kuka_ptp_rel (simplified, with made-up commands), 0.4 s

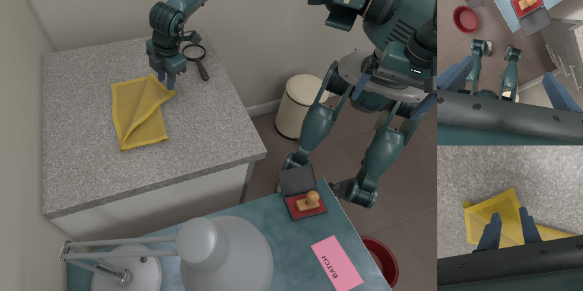R joints 62 88 -62 86 -100 91 17, 377 -599 936, -2 -15 -99, 33 93 -15, 30. L joints 112 5 -85 95 -67 95 -88, 347 -60 1089, 0 0 -100, 0 -100 0, 110. Torso joints 370. Camera 865 -211 1516, -51 -22 -83, -44 90 3

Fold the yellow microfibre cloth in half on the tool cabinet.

R: PTP_REL {A1 -1.71, A2 4.02, A3 -1.03, A4 2.92, A5 3.89, A6 -1.35, A7 7.70}
